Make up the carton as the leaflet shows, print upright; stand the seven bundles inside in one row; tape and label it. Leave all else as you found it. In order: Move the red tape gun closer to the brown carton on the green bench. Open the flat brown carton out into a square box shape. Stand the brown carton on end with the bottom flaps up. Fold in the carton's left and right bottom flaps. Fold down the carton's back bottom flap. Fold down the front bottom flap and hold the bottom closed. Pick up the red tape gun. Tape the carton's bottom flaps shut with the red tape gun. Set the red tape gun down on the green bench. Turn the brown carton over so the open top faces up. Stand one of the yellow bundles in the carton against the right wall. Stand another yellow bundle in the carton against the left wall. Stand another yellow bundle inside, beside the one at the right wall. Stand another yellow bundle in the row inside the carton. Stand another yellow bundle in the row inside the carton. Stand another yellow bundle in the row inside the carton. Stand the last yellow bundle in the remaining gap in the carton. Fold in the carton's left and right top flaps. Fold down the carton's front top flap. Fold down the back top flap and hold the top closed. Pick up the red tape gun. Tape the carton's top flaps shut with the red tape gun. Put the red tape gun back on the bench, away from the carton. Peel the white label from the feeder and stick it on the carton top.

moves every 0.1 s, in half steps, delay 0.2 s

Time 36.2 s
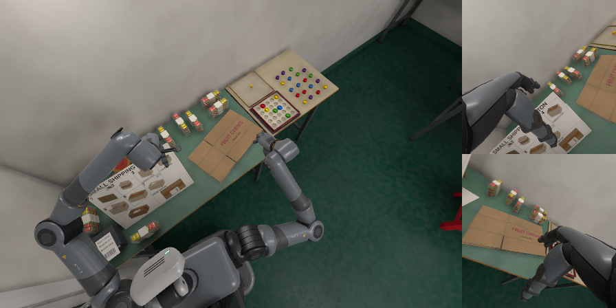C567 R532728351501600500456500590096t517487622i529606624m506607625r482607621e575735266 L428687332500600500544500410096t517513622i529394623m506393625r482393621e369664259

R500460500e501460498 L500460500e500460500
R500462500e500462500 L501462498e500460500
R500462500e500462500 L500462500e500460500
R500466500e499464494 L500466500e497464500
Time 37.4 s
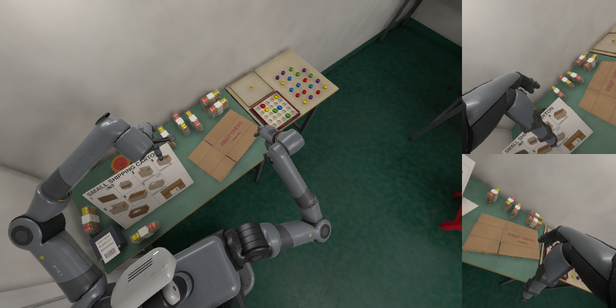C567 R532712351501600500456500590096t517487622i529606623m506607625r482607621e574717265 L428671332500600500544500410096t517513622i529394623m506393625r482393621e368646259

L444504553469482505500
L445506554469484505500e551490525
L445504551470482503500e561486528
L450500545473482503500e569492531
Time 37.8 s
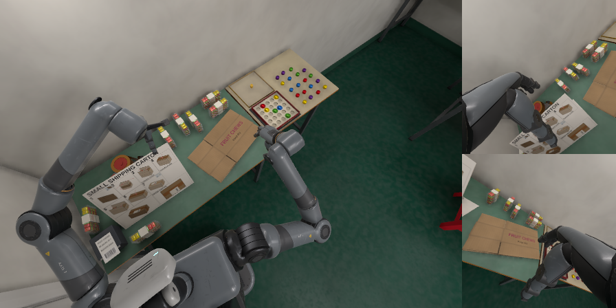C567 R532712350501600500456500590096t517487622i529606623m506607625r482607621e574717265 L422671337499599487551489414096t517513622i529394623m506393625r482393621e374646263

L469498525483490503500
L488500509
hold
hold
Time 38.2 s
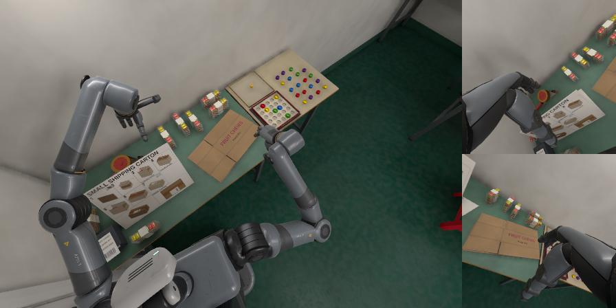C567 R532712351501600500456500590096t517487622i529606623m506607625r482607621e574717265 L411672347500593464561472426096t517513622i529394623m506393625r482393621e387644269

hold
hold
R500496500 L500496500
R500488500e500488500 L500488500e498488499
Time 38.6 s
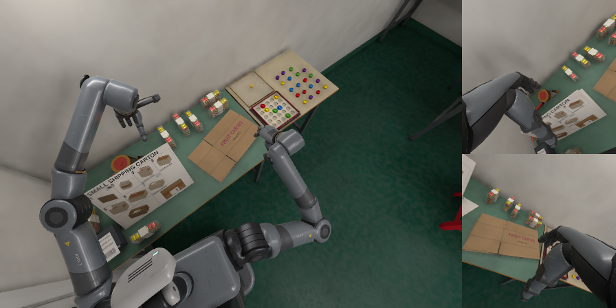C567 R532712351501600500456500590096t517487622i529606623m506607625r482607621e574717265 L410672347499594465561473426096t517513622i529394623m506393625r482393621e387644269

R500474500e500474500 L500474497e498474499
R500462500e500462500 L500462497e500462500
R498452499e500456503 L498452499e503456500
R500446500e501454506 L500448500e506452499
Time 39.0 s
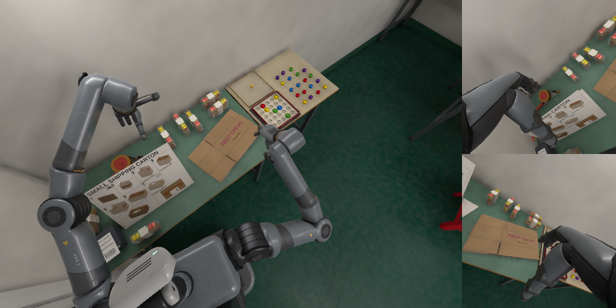C567 R532709351501600500456500590096t517487622i529606623m506607625r482607621e574715265 L410669347499594465561473426096t517513622i529394623m506393625r482393621e387642269

R500452500e500456503 L500454500e503456500
R500456500e500458500 L500456500e502458501
R500458500e500458500 L500456500e502458501
R500462500e500460497 L500460500e500460500
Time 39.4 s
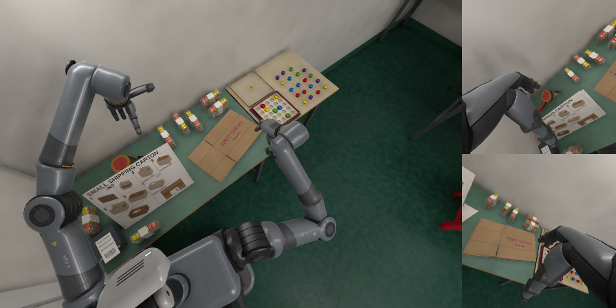C567 R532698351501600500456500590096t517487622i529606623m506607625r482607621e575705266 L410658347499594465561473426096t517513622i529394623m506393625r482393621e387632269

R500458500e500458500 L500458500e500458500
R501456498e500458500 L500458500e500458500
R501458498e500460500 L501460498e500460500
R498462499e500462500 L501462498e498460499
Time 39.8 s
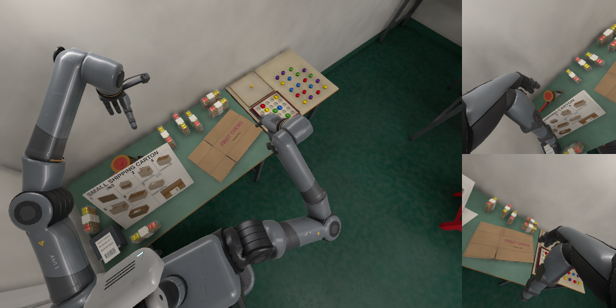C567 R532691351501600500456500590096t517487622i529606623m506607625r482607621e575696266 L410650347499594465561473426096t517513622i529394623m506393625r482393621e388623269

R498462499e500462500 L498460499e500460500
R500462500e500462500 L498462499e500462500
R500462500e500462500 L500464500e499464502
R500466500e500462497 L500466500e497464500
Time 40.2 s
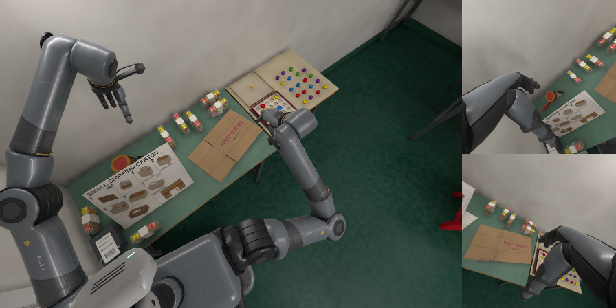C567 R532681351501600500456500590096t517487622i529606623m506607625r482607621e575687266 L410640347499594465561473426096t517513622i529394623m506393625r482393621e388614269

R500472500e499464492 L500472500e494464501
R500482500e499476494 L500482500e494476501
R498494499
hold
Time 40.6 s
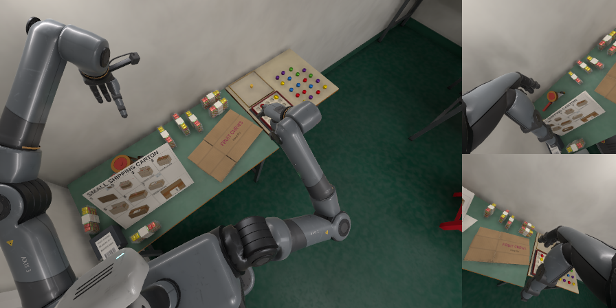C567 R532673351501600500456500590096t517487622i529606623m506607625r482607621e574679265 L410633347499594465561473426096t517513622i529394623m506393625r482393621e387606269

hold
hold
hold
B501500497
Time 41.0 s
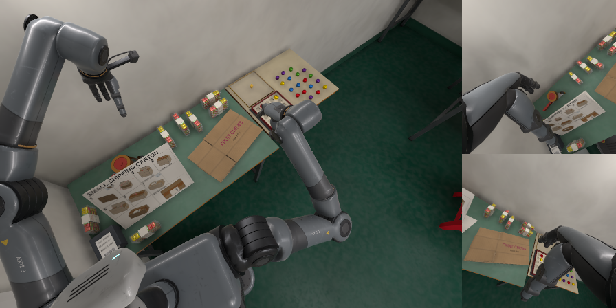C567 R532673351501600500456500590096t517487622i529606623m506607625r482607621e574678265 L410632347499594465561473426096t517513622i529394623m506393625r482393621e387605269

B504500489
B508500474
R503502502 B513500459
B517499447
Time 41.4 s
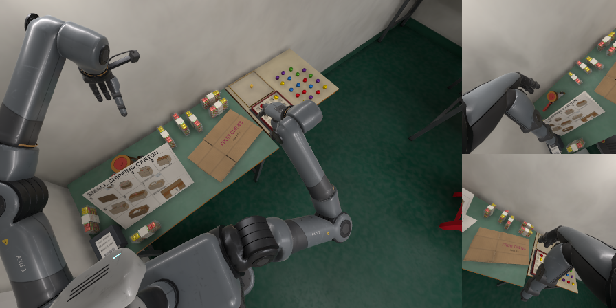C567 R533672350501600500456500590096t517487622i529606623m506607625r482607621e575678264 L411632348499594465561473425096t517513622i529394623m506393625r482393621e387605270

R505502503 L506502506 B520499438
B522499432
L503498499 B523498427
R501498498 L501498498 B524498424
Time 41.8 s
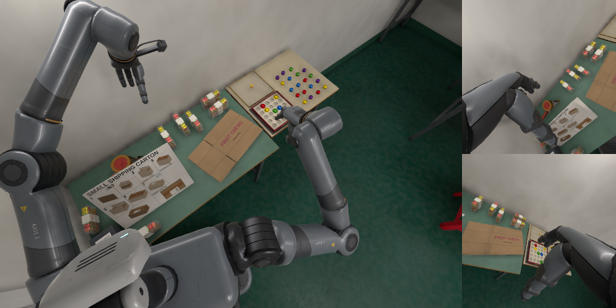C567 R550672346501600500470500595096t517487622i529606623m506607625r482607621e578678254 L429632362494594466549473417096t517513622i529394623m506393625r482393621e394605288

B524498426
B523498431
R500500500 B521498437
B518499447
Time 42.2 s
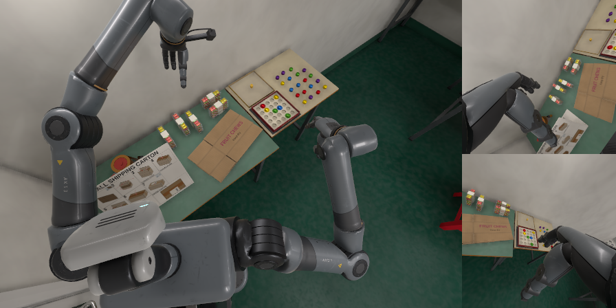C567 R571672335501600500489500599096t517487622i529606623m506607625r482607621e581678238 L456632375487594467532473409096t517513622i529394623m506393625r482393621e409605312

B514499459
R496498498 L494498495 B509499472
R494496497 L492496495 B505499485
R494496500 L492498497
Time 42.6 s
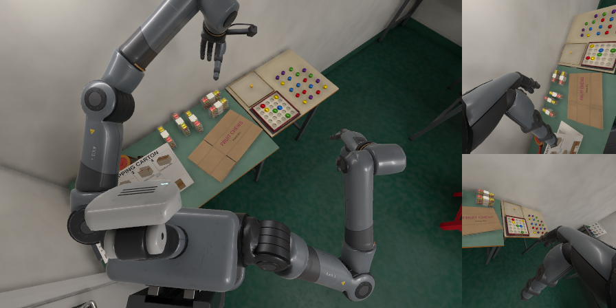C567 R590673322501600500509500600096t517487622i529606623m506607625r482607621e581678227 L485633383481594470514473405096t517513622i529394623m506393625r482393621e424605328

hold
L496500500
hold
hold
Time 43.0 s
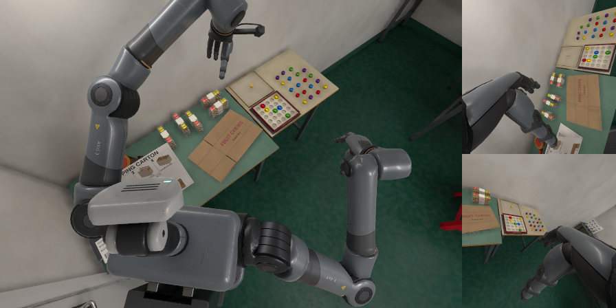C567 R592672320501600500512500599096t517487622i529606623m506607625r482607621e581678225 L488632383480594471511473404096t517513622i529394623m506393625r482393621e426605331

hold
hold
hold
hold
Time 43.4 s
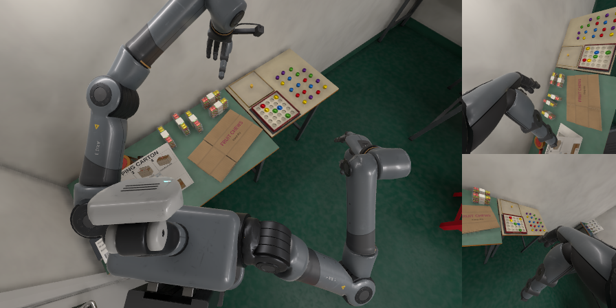C567 R592672320501600500511500599096t517487622i529606623m506607625r482607621e581678225 L488632383480594471511473404096t517513622i529394623m506393625r482393621e425605331

E509500
E533502
E565504
E592506
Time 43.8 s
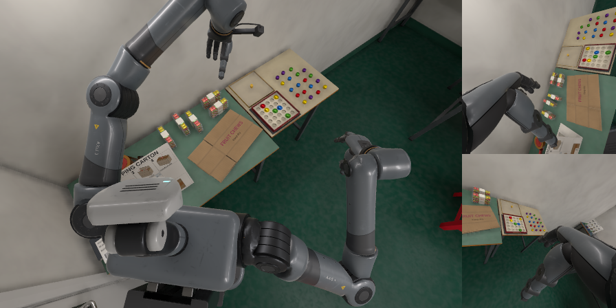C567 R592672320501600500511500599096t517487622i529606623m506607625r482607621e581678225 L488632383480594471511473404096t517513622i529394623m506393625r482393621e425605331

E603506
E593506
E564504
hold
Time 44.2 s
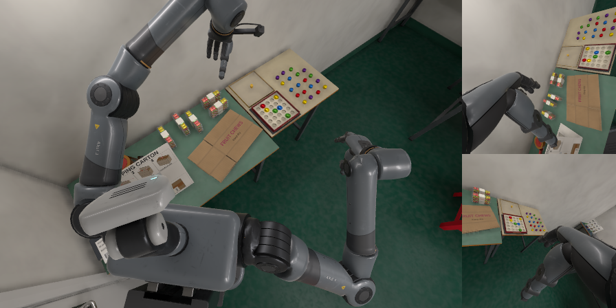C567 R592672320501600500512500599096t517487622i529606623m506607625r482607621e581678225 L488632383480594471511473404096t517513622i529394623m506393625r482393621e426605331

hold
hold
hold
hold
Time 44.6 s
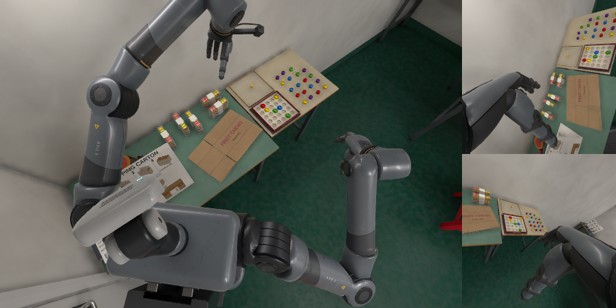C567 R592672320501600500512500599096t517487622i529606623m506607625r482607621e581678225 L488632383480594471511473404096t517513622i529394623m506393625r482393621e426605331

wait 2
Lt500502499i500497498m500499499
Lt500509496i501489495m500493497r500497498
Lt500518490i502481488m500485491r499489494
Lt500521487i503478484m500483488r498485491
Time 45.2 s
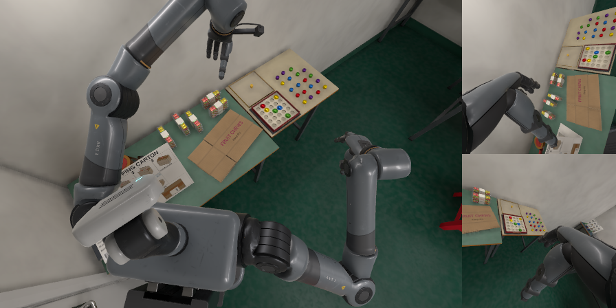C567 R592672320501600500512500599096t517487622i529606623m506607625r482607621e581678225 L488632383480594471511473404096t517513622i529394623m506393624r482393621e426605331

Lt500516489i502486489m500483487r498484488
Li501492492m500489491
Lr499494494
Lm500497498r499494495
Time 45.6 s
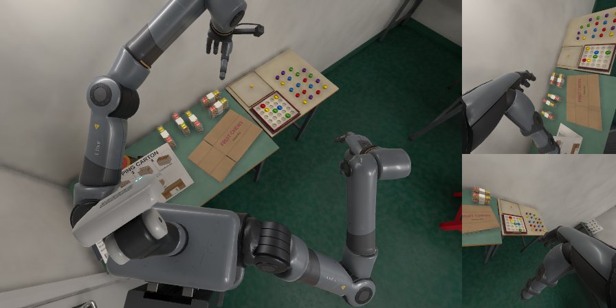C567 R592672320501600500511500599096t517487622i529606623m506607625r482607621e581678225 L488632383480594471511473404096t518525616i531373610m506376613r481379612e426605331

Lt500502497m500499499
L491506499500498500500t500497503i500504503m500504503r500503503
L456526496503490500500t500491507i499505504m500506504r500504504e444500509
L423546494504482501500i499505504m500505504e407502510
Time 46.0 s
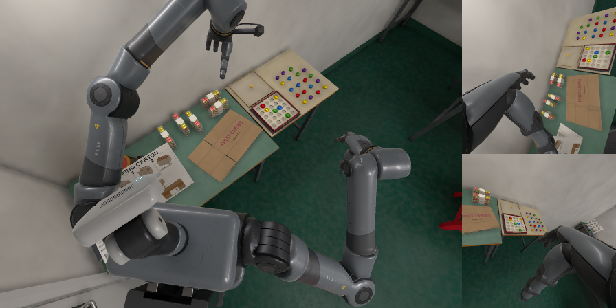C567 R592672320501600500511500599096t517487622i529606623m506607625r482607621e581678225 L488632383480594471511473404096t517536608i532370606m506369608r480371605e426605331

L404554493504480501500i499504504m500505504r501505504e401498501
R494498501 L401556494504480501500t500498502i500504504m500504504r501505504e404500493
R497498500 L405556491503478502500i499504504m500504504e413506492
L411556490503478502500i500502501m500501500
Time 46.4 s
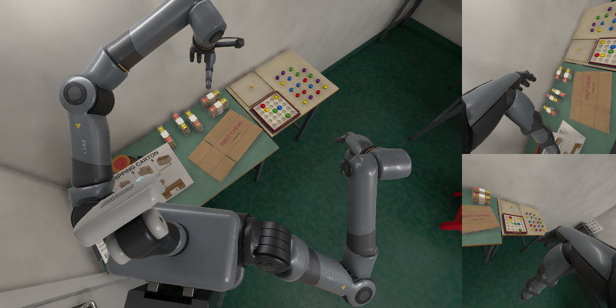C567 R592672320501600500511500599096t517487622i529606623m506607625r482607621e581678225 L471642382483595472523477406096t517528614i531376611m506376613r480376610e409605332

R504502498 L413556492503480502500t500491504i500505502m500503500
L410556492503480502500t500499500i500503501m500501500
L407552490506478502500t500496502i500505503m500503502
L405550489506478502500t500493503i500507503m500504502
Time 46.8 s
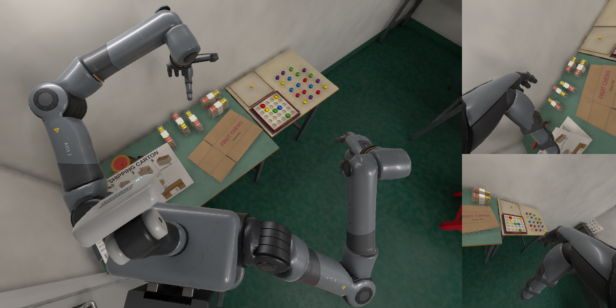C567 R592672320501600500511500599096t517487622i529606623m506607625r482607621e581678225 L452655380487595473538480410096t517524617i531381615m506379615r481379613e390607329

L406550487503478502500t500490505i500507504
L407552485503478502500t500506497i500496498m500498500
L409550487505478503500
L407550485505478503500t500510495
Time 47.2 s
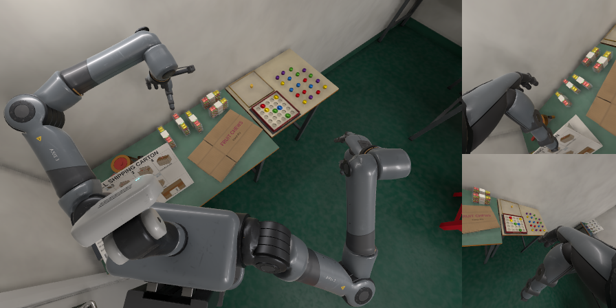C567 R592672320501600500511500599096t517487622i529606623m506607625r482607621e581678225 L431666378490596475553484417096t517516620i530388618m506383617r481379613e374612323

L406550484506478502500
L406550484506476502500
L405548481504476501500
L406546480504476501500
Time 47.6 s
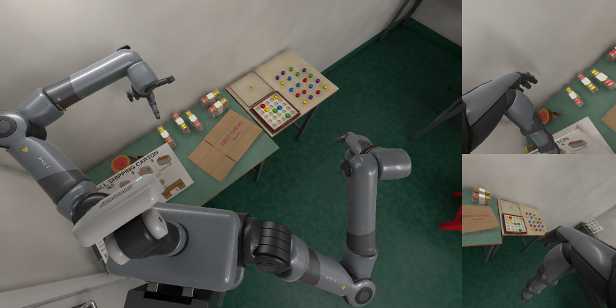C567 R592672320501600500512500599096t517487622i529606623m506607625r482607621e581678225 L414676375492597478565488425096t517527615i531381615m506379616r481379613e361616314

L404544480506476502500
L405544479505476503500
L405544479505476503500
L405544479506476502500
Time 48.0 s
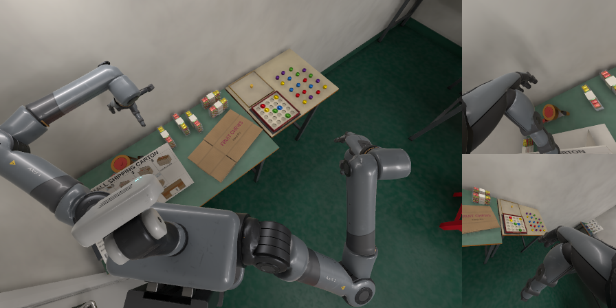C567 R592672320501600500511500599096t517487622i529606623m506607625r482607621e581678225 L390687371496598481579492439096t517527615i531381615m506379616r481379613e352619302

L404542476506476502500
L405540474508476503500
L405538471508474503500
L403538470506474502500
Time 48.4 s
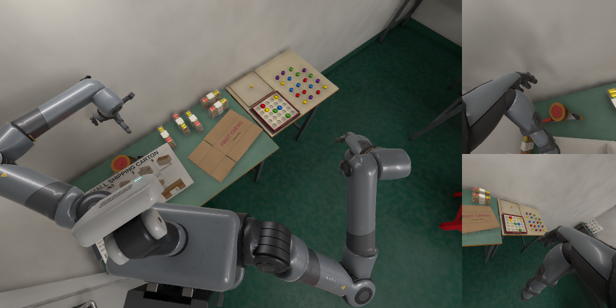C567 R592672320501600500511500599096t517487622i529606623m506607625r482607621e581678225 L369697366498599484589495454096t517527615i531381615m506379616r481379613e346621291

L405540471506474502500
L409546472505474503500
L421562476505478503500
L438578483506482502500
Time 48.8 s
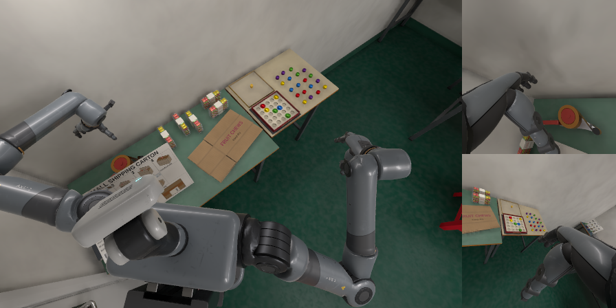C567 R592672320501600500511500599096t517487622i529606623m506607625r482607621e581678225 L348706360499599489596498473096t517527615i531381615m506379616r481379613e343621282

L461592489
L482602494
L496604499e509530556
L500594500
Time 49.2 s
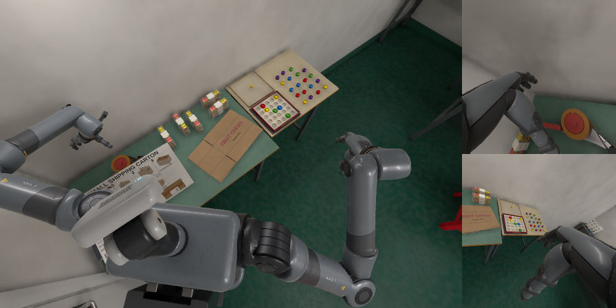C567 R592672320501600500511500599096t517487622i529606623m506607625r482607621e581678225 L337724356499600491599499483096t517527615i531381615m506379616r481379613e343624284

L502554501
L501518498
hold
hold
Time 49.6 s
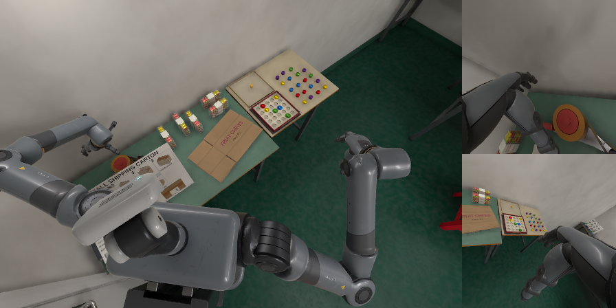C567 R592672320501600499512500599096t517487622i529606623m506607625r482607621e581678225 L337740356499600491599499483096t517527615i531381615m506379616r481379613e345630294

hold
L500506500
L503534500
L504566498
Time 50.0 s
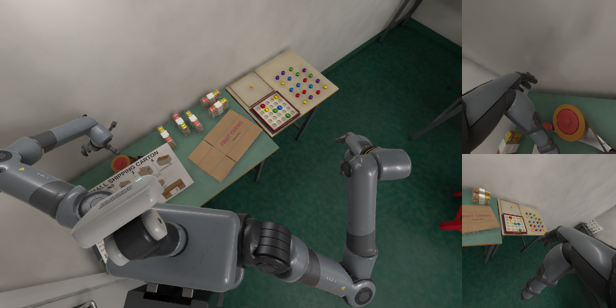C567 R592672320501600500512500599096t517487622i529606623m506607625r482607621e581678225 L337740356499600492599500483096t517527615i531381615m506379616r481379613e345630294

L507580497
L507582497
L507582497
L507576497
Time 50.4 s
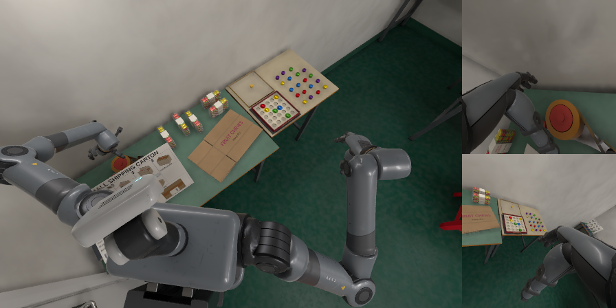C567 R592672320501600500512500599096t517487622i529606623m506607625r482607621e581678225 L338754356499600491599499483096t517527615i531381615m506379616r481379613e347636300

L505546496
hold
hold
L500498500
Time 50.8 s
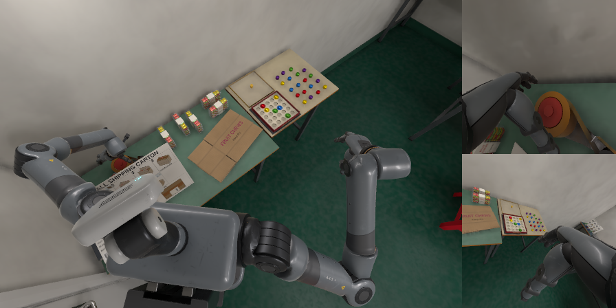C567 R592672320501600500512500599096t517487622i529606623m506607625r482607621e581678225 L339767355499600491599499483096t517527615i531381615m506379616r481379613e350646306

L500502500
L502520501
L503536502
L503540502e518526523
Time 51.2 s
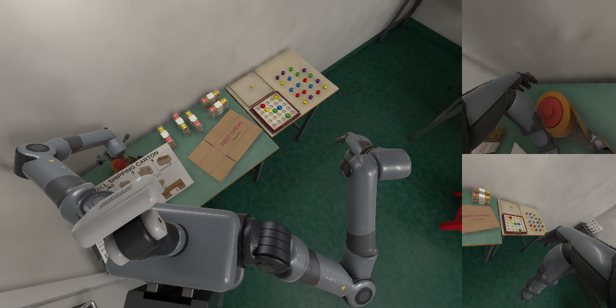C567 R592672320501600500511500599096t517487622i529606623m506607625r482607621e581678225 L339768355499600492599499483096t517527615i531381615m506379616r481379613e350646306

L500536503e516526519
L499530502
L500528500
L501528498
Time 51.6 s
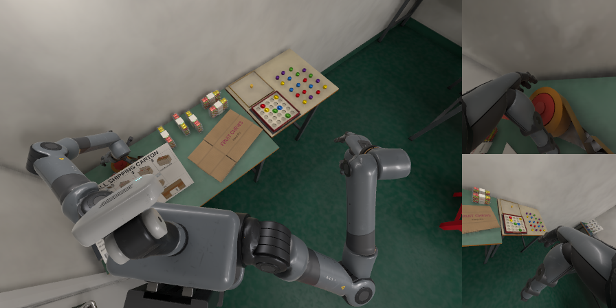C567 R592672320501600500511500599096t517487622i529606623m506607625r482607621e581678225 L340776355499600491599499483096t517527615i531381615m506379616r481379613e353651310

L500528500
L500518500
hold
hold
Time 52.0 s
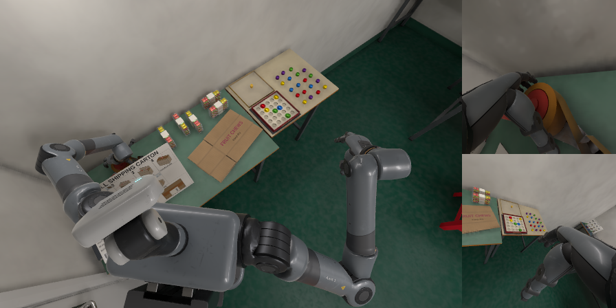C567 R592672320501600500512500599096t517487622i529606623m506607625r482607621e581678225 L340782355499600491599499483096t517527615i531381615m506379616r481379613e355657311

hold
hold
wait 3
L498498499t500495502i500504503m500505504r501505504
hold
